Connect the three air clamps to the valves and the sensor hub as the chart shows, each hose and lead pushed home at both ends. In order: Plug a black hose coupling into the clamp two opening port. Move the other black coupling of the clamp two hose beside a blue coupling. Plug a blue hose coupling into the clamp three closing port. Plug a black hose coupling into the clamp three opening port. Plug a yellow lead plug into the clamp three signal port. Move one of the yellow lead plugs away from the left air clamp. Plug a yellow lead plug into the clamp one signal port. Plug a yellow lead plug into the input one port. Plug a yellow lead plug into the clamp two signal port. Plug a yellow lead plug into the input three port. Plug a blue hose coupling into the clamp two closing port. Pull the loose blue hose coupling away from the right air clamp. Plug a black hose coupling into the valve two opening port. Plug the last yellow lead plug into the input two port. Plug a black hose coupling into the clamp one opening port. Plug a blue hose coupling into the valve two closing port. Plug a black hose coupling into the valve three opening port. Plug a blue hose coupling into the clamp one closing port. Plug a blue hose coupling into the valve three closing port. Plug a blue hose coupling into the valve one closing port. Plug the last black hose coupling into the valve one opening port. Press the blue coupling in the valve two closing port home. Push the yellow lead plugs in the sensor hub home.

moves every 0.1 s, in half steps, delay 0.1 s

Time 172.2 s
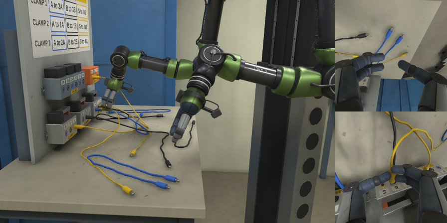C514 R433576559477593472507473404002t500492627i512508630m488514632e532527555 L504566443461592504490500401026t500522629i512479631m488479630e614526454

R470540517
R477532506
R483522500t500506497i500495497m500490495
R489512500
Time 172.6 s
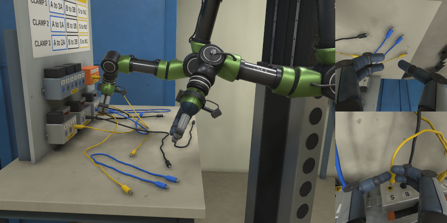C514 R428583563482596476512478403002t500492627i512508630m488514632e526526556 L504566443461592504490500401026t500522629i512479631m488479630e614526454

hold
hold
hold
hold
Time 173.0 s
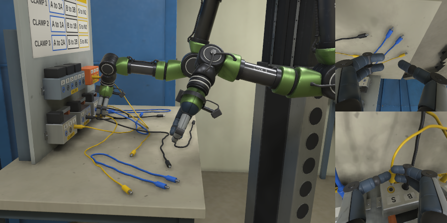C514 R427584563482596477512479403003t500491627i512508630m488513632e526526556 L505566443461592504490500401026t500522629i512479631m488479630e614526454

hold
R502498499
R501498497
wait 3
R500492500499502498500
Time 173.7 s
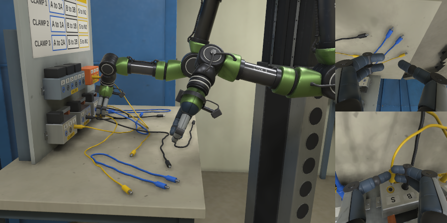C514 R427584562482596477512479403003t500491627i512508630m488513632e526526555 L505566443461592504490500401026t500522629i512479631m488479630e614526454

R496490501499506498500
R492486501501508497500
R488488502501508497500
R488492502501506497500
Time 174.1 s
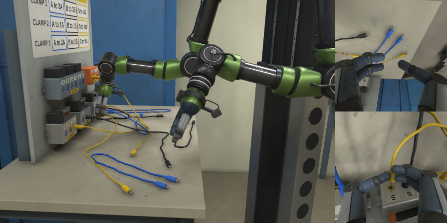C514 R426582563482596477509479403003t500491627i512508630m488513632e523525555 L505566443461592504490500401026t500522629i512479631m488479630e614526454

R490496502499504498500
R489500500
R489502500
R489502500
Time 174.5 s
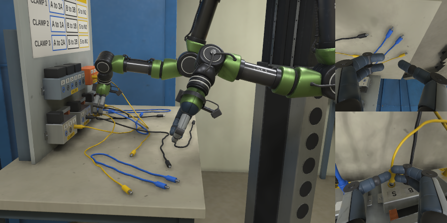C514 R424582563483596478507478403003t500491627i512508630m488513632e521525556 L504566443461592504490500401026t500522629i512479631m488479630e614526454

R490500502
R492496501
R494496500t500507496i500494496
R496496499t500508496i500493496m500489494
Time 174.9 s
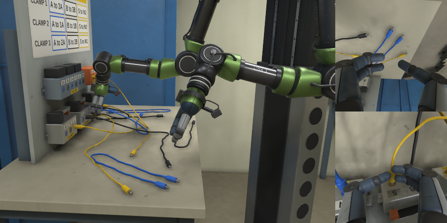C514 R422582563483596477507478403003t500491627i512509631m488513632e519524556 L505566443461592504490500401026t500522629i512479631m488479630e614526454

R496496499t500509494i500492495m500488493
Rt500510494
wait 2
R494496500t500512492i500490494m500486492
R487496500t500514491i500489493m500484491
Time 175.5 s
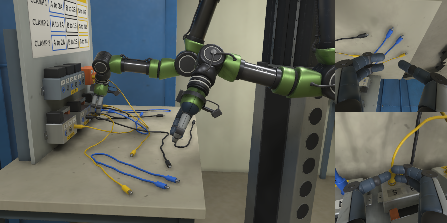C514 R422582563483596478506478403003t500491628i512508630m488513632e519524556 L505566443461592504490500401026t500522629i512479631m488479630e614526454

R481496501t500514490m500484490
R477496502i500489493
R475496501
R473496501
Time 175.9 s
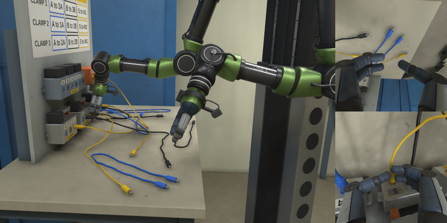C514 R421582563484596478506478403002t500491627i512507630m488513632e516523556 L505566443461592504490500401026t500522629i512479631m488479630e614526454

R477496500
hold
hold
hold
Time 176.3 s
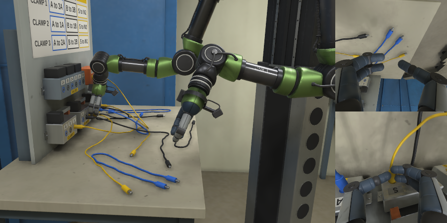C514 R420582563484596478506478403002t500491627i512507630m488513632e516523556 L505566443461592504490500401026t500522629i512479631m488479630e614526454

R487496500
R494496500
R502496499
R506496500
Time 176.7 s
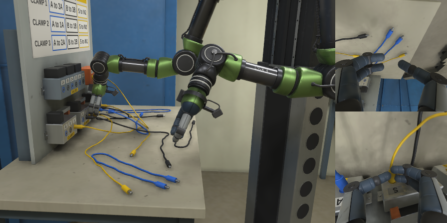C514 R420582563483596478506478403002t500491627i512507630m488513632e517523556 L505566443461592504490500401026t500522629i512479631m488479630e614526454

R508496499
hold
hold
hold
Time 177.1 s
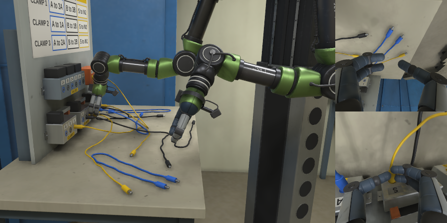C514 R420582563483596478506478403002t500491627i512507630m488513632e518524556 L504566443461592504490500401026t500522629i512479631m488479630e614526454

Rt500512492i500491494m500486491 L507498489500496500500
Rt500503497i500499498m500493495 L511498477500492500500
Rt500493501i500508500m500502497 L518498455500486500500
Rt500489502i500511501m500505498 L522500439500482500500
R506498500t500488503i500511501m500507499 L526500427500478500500
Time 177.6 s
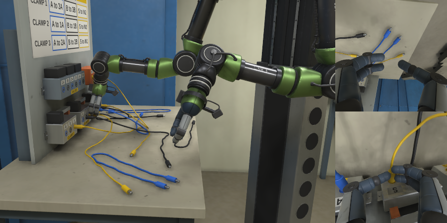C514 R420582563483596477507478403007t500489627i512511630m488513631e518524556 L506566439461592502494500400026t500522629i512479631m488479630e615525456

Rt500492502i500506501m500505500 L526500425500476500500
R504496499t500497500m500502500 L522500437500478500500
R506490498 L516500451498484501500
R518480496500498500500t500501500 L511498472498490501500
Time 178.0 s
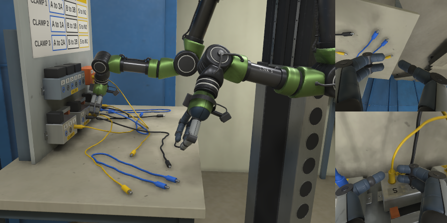C514 R421582563483596478507478403023t500479629i512519631m488519630e518524556 L509566427461592498507501400026t500522629i512479631m488479630e615525459

R528472490500496500500 L508498486
R541468472500486500500
R548468451500474500500t500498500i500502500m500502500
R553480419498458501500
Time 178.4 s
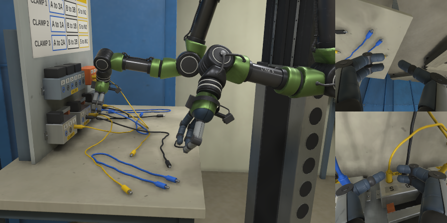C514 R425578560484596477510478403022t500480630i512519631m488519630e524525555 L510566425461592496510500400026t500522629i512479631m488479630e615525459

R554490391498446501500
R553502370498434501500
R552508357498428501500
R553510353498424501500
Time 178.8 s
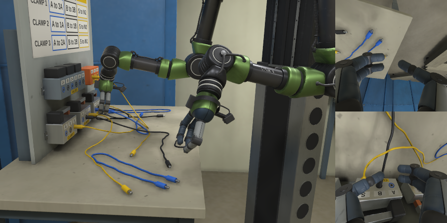C514 R434576543491596473539478411026t500478629i512521631m488521630e532527553 L510566425461592496510500400026t500522629i512479631m488479630e615525459

R552512351499424503500
R552512351499424503500
R551512349499426504500
R551512349499426504500
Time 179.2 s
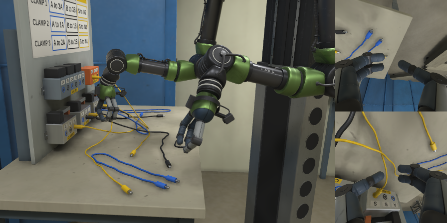C514 R442579519502596472573479435026t500478629i512521631m488521630e535527551 L510566425461592496510500400026t500522629i512479631m488479630e615525459

R553512347498428507500
R553510349498428507500
R553510349499428509500
R551510349499428509500
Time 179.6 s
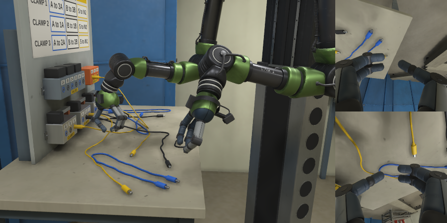C514 R451581494510596475594482470026t500478629i512521631m488521630e534527548 L510566425461592496510500400026t500522629i512479631m488479630e615525459

R551512349497430510500
R551512347496430512500
R553512349496432512500
R553510347497432514500
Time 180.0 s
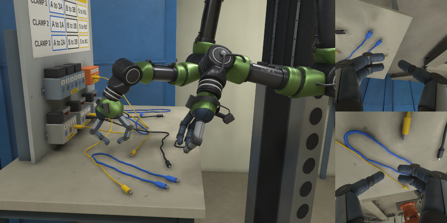C514 R459583469514597480599488509026t500478629i512521631m488521630e531526541 L510566425461592496510500400026t500522629i512479631m488479630e615525459

R553510349497434514500
R552514356496438512500
R548520370494446513500
R541524391495458510500
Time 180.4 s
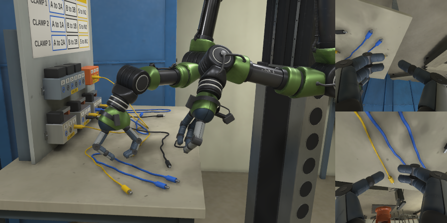C514 R468585445513598484590495544026t500478629i512521631m488521630e527523530 L510566425461592496510500400026t500522629i512479631m488479630e615525459

R534526417495468508500
R523524447
R513520472
R506512487
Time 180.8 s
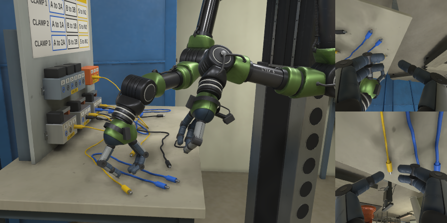C514 R473590432512598485581500559026t500478629i512521631m488521630e525520523 L510566425461592496510500400026t500522629i512479631m488479630e615525459

R503506497
hold
hold
hold
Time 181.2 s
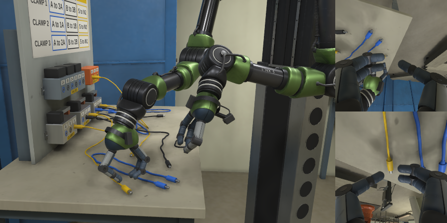C514 R473591431512598484580500559026t500478629i512521631m488521630e525520522 L510566425461592496510500400026t500522629i512479631m488479630e615525459

hold
hold
R499500504
hold
hold
R501498504
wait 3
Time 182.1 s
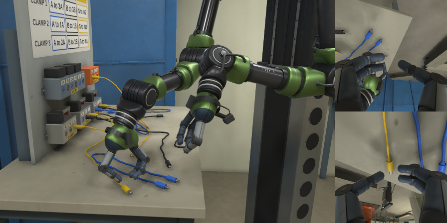C514 R473591431512598484580500559026t500478629i512521631m488521630e525520523 L510566425461592496510500400026t500522629i512479631m488479630e615525459

R499506503
R499514503
R497524503500498500500
R499530503
R498530501
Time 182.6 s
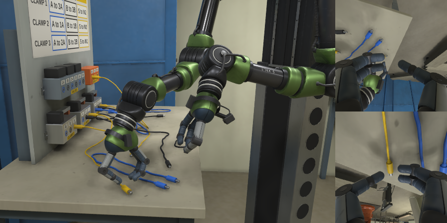C514 R473594431512598484580500560026t500478629i512521631m488521630e525520522 L510566425461592496510500400026t500522629i512479631m488479630e615525459

R500526500
R500520500
R501514502t500504500i500495500m500496500
R501510502t500505500m500495500
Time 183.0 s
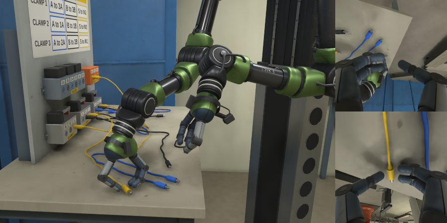C514 R472598431512598484580500560026t500478629i512521631m488521630e524519521 L510566425461592496510500400026t500522629i512479631m488479630e615525459

Rt500505500i500495500
R501506504t500505500i500495500m500495500
Rt500505500i500495500m500495500
R501506504t500505500m500495500
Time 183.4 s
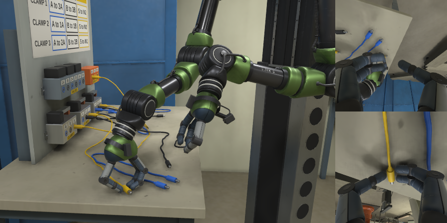C514 R472599431512598484580500560014t500484629i512515630m488515630e524519520 L510566425461592496510500400026t500522629i512479631m488479630e615525459

Rt500499500i500501501m500495500
R503506503t500502499i500499500m500499499
Rt500506496i500495498m500496497
Rt500511493i500493496m500493495
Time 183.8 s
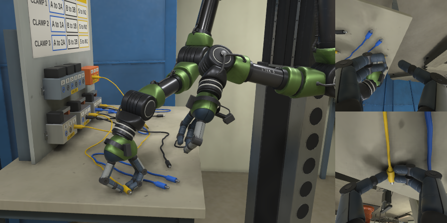C514 R472599431512598484580500560011t500485629i512513630m488513631e524519520 L510566425461592496510500400026t500522629i512479631m488479630e615525459

Rt500512493i500492497
Rt500510494
R501500504m500492496
R501496504i500492497
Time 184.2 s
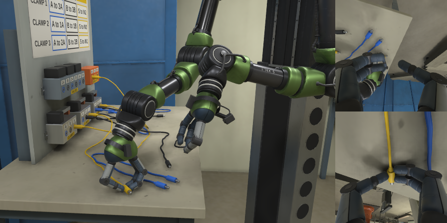C514 R472599431512598484580500560008t500487627i512513629m488512630e524519520 L510566425461592496510500400026t500522629i512479631m488479630e615525459

R501482504t500509495
R503462503
R502438506500502500500t500506498i500494498m500495498
R504420511500504500500
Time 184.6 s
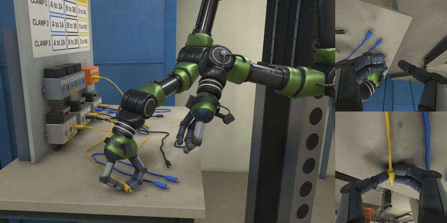C514 R472596431512598484580500560008t500487627i512513629m488512630e525520522 L510566425461592496510500400026t500522629i512479631m488479630e615525459

R508416527501508497500
R511424549503516497500t500507496i500494497
R516440573506524494500t500508495i500493496m500494496
R521458599508534493500t500509494i500492496m500493496
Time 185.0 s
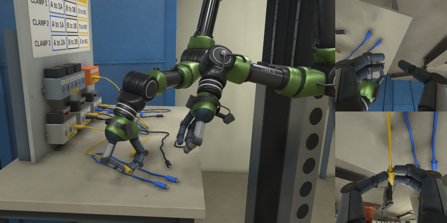C514 R473583436512598484583499555009t500487628i512513630m488512630e528523529 L510566425461592496510500400026t500522629i512479631m488479630e615525459

R527472616509542490500t500510494i500491495m500492496
R529480628507546491500
R529484632508548493500
R530486634508550493500
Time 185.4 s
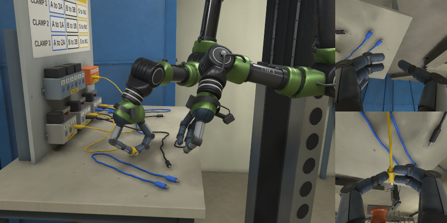C514 R477578454513598485593493535008t500487628i512513630m488512630e536527542 L510566425461592496510500400026t500522629i512479631m488479630e615525459

R531486631509552495500
R531486631507552495500
R531486631506554498500
R532486633506554498500
